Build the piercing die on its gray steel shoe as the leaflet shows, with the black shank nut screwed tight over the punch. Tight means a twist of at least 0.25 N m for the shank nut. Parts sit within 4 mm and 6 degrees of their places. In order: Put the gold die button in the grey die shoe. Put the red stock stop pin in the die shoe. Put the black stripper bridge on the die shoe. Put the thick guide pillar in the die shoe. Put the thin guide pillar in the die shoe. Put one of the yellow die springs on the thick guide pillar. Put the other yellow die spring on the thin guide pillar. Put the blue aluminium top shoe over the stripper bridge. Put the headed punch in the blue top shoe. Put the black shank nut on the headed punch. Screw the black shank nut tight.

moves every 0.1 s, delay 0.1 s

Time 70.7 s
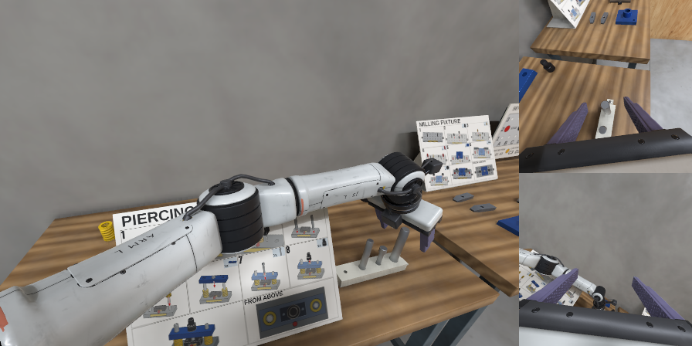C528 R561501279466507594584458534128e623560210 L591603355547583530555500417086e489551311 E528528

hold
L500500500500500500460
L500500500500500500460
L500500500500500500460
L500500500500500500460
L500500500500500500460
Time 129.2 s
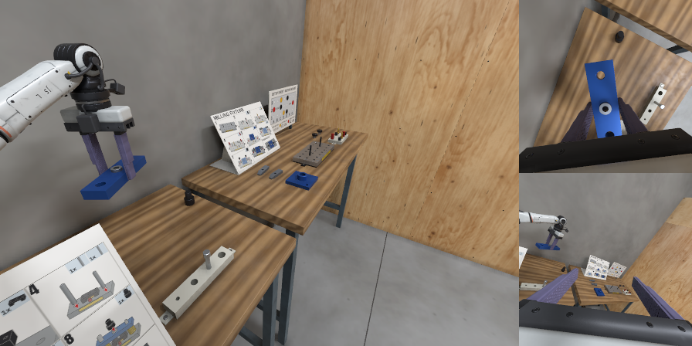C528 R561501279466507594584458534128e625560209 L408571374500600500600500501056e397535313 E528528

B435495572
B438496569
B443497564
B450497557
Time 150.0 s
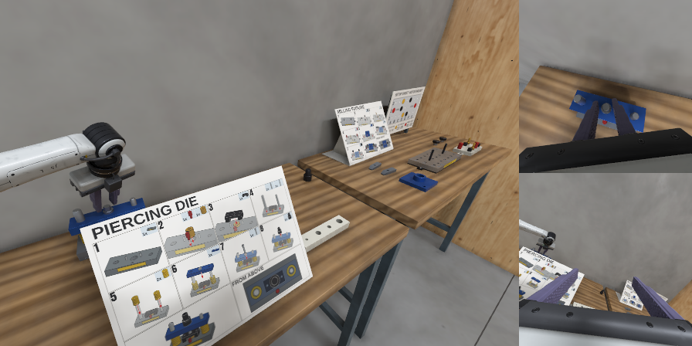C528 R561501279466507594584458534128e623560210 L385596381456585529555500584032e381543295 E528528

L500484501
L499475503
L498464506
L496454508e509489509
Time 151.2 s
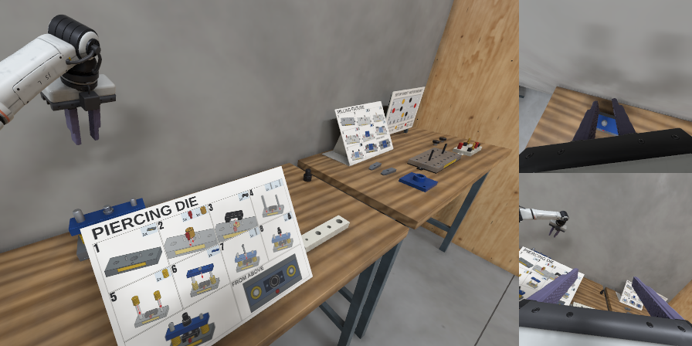C528 R561501279466507594584458533128e623560210 L381550393456585529555500584032e396528308 E528528

hold
hold
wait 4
L500501500
hold
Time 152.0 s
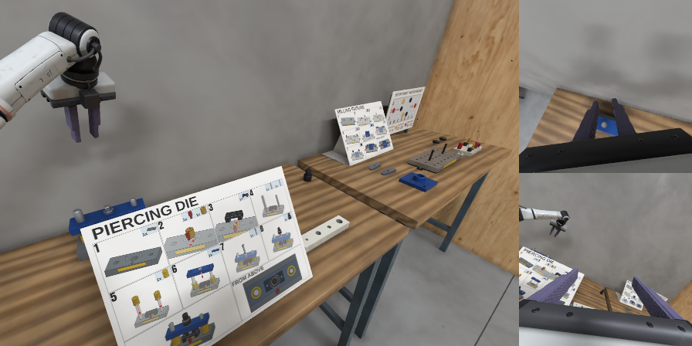C528 R561501279466507594584458534128e623560210 L381550393456585529555500584032e396528308 E528528

hold
hold
B503500497
B509500489
B518500477
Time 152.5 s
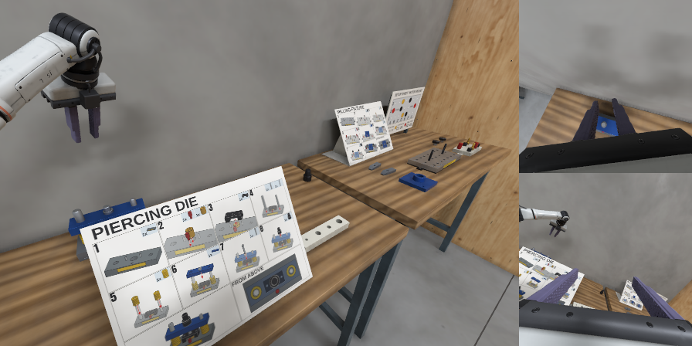C528 R561501279466507594584458533128e624560210 L381551393456585529555499584032e396529309 E528528

L502500503 B527499464
L503500503 B535498453
R502501501 B542498444
R502501500 L502500501 B548497436
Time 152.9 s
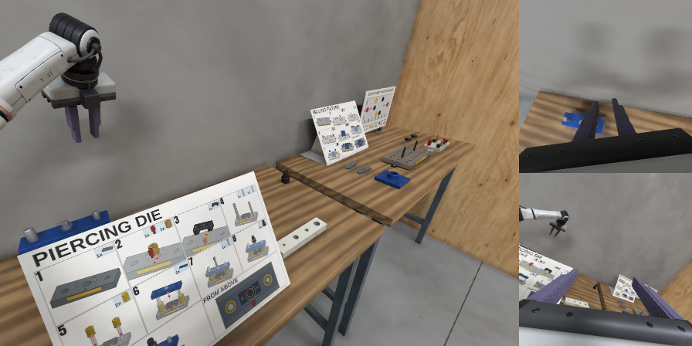C528 R561501279466507594584458533128e623560210 L381550393456585529555499584032e396528309 E528528

B553497430
R502500500 L502500501 B556496426
B557496424
B557496424
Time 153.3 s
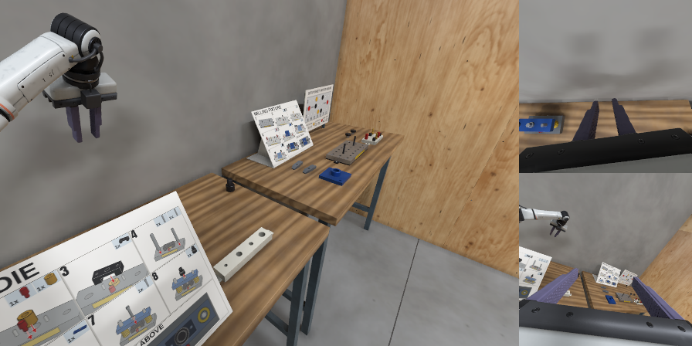C528 R562501279466507594584458534128e625560208 L381551393456585529555500584032e401528314 E528528

B555496426
B552496431
B547497437
B541498445
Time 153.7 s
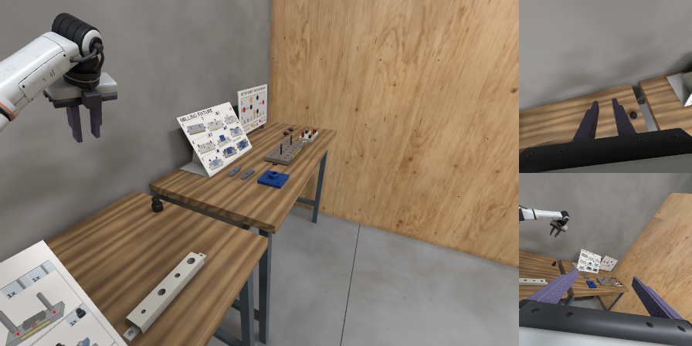C528 R562501279466507594584458534128e623560209 L381551393456585529555500584032e396528309 E528528

L499499498 B533499455
R498500499 L498499498 B525499466
B517499478
L498499498 B508500490
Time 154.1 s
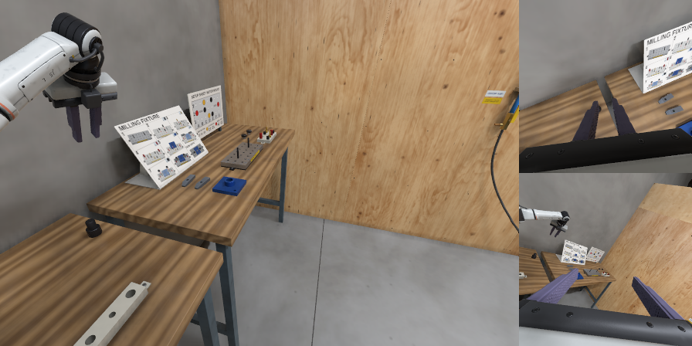C528 R561501279466507594584458534128e623560209 L381550393456585529555500584032e396528309 E528528

R499499500 L497500498 B508500505
B519501522
R499500502 B536502538
L501503504 B548502549
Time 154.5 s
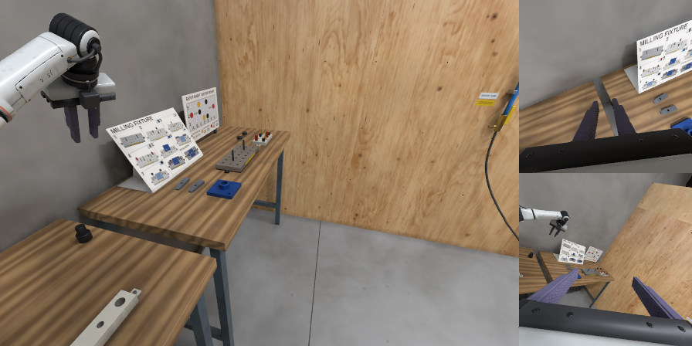C528 R561501279466507594584458533128e625560216 L381550393456585530555499584032e395529310 E528528

R501502505 B552502553
B548502550
B538502540
B523501525
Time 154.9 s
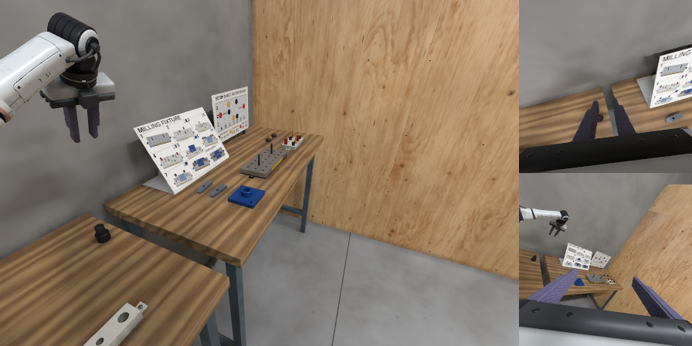C528 R561501279466507594584458534128e624560213 L380551393456585529555500584032e395528308 E528528

hold
L501498498
hold
R501500500
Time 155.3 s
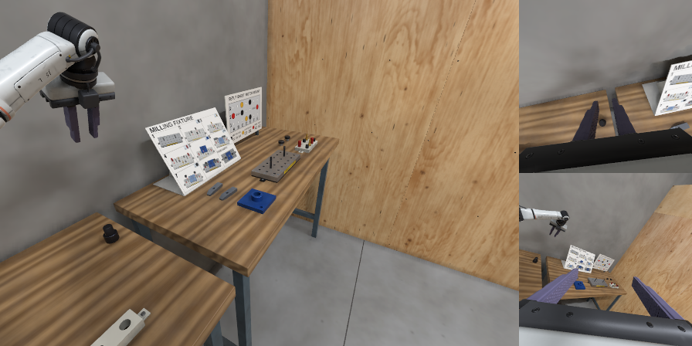C528 R561501279466507594584458534128e623560211 L381550393456585529555499584032e396528309 E528528

hold
R500500500 L500500500
hold
hold
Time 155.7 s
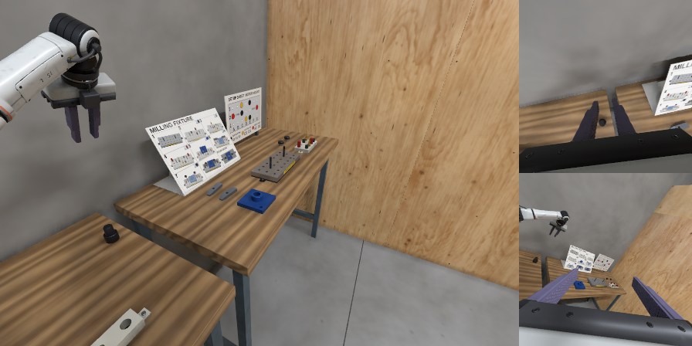C528 R561501279466507594584458534128e623560210 L381550393456585529555500584032e396528309 E528528

hold
L500515496497500496530
L501531492495501492500
L501544489493501489500
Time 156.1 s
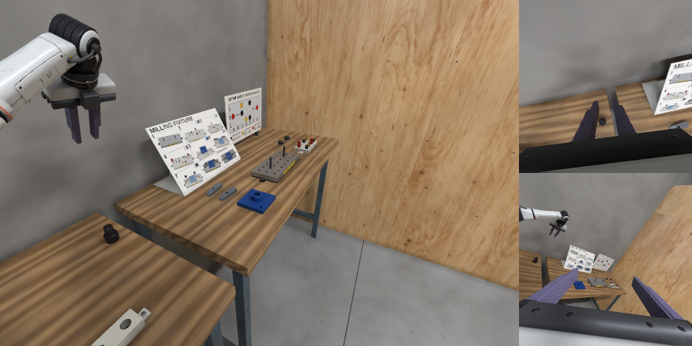C528 R561501279466507594584458534128e623560210 L381555392459587527555500584032e394531308 E528528

L502550487492501488500
L502553487491502487500
L503553487491502487500
L503552487491501487500
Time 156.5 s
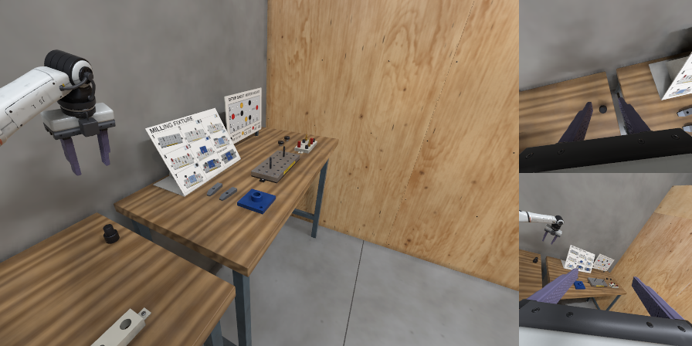C528 R561501279466507594584458534128e623560210 L382580386478597515557500582062e389537304 E528528

L502551487492501488500
L502551488492501488500
L502550488493501489500
L501541492495501492500
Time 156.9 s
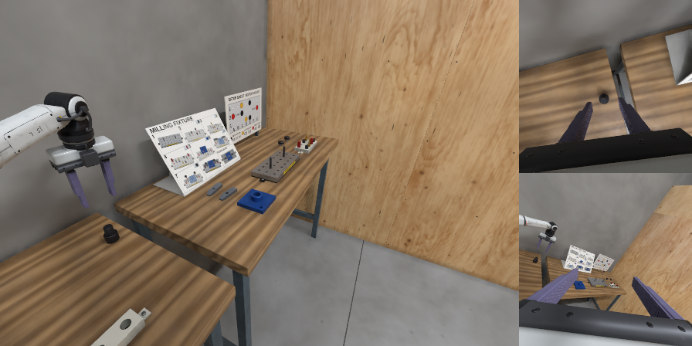C528 R561501279466507594584458534128e623560210 L383600381494600504558500582062e388542304 E528528

L500530495497501496500
L501515498499500498500
hold
L499500500500500500500
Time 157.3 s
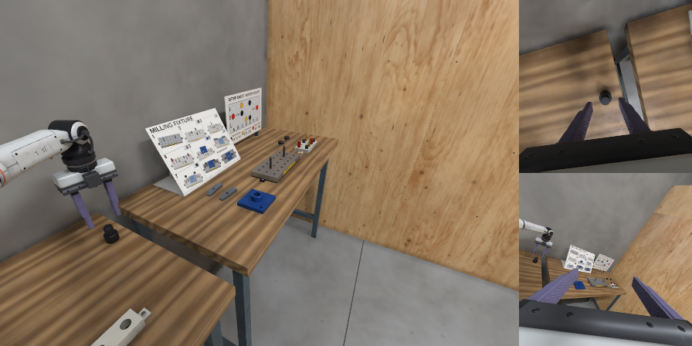C528 R561501279466507594584458534128e623560210 L383611379500600500558500581062e388544304 E528528

L500500500
hold
hold
L500500499
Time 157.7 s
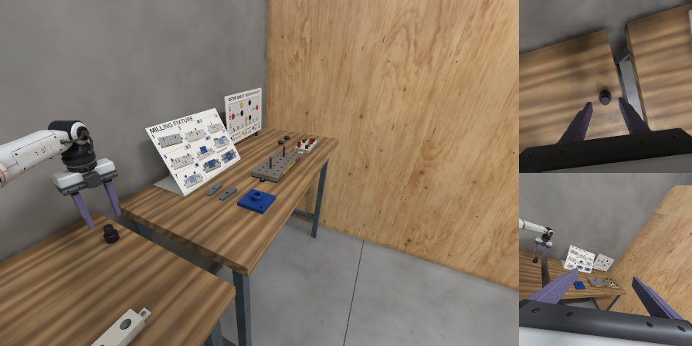C528 R561501279466507594584458534128e623560210 L383611379500600500559500581062e388544304 E528528

hold
hold
hold
L500508499
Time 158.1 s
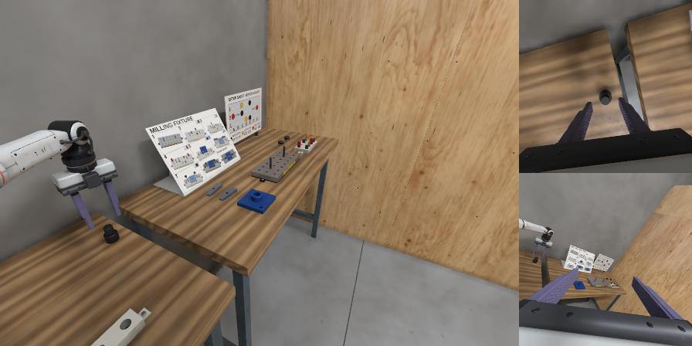C528 R561501279466507594584458534128e623560210 L383611379500600500559500581062e388544304 E528528

L500517499
L499522500
L500523500
L500523500
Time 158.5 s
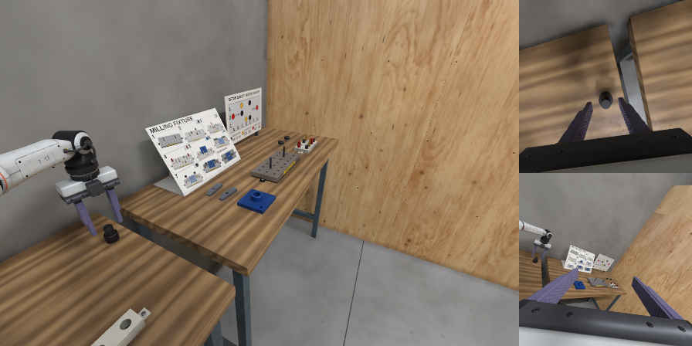C528 R561501279466507594584458534128e623560210 L383619378500600500559500581062e388547304 E528528

L500522500
L500518500
L501513501
L500507500
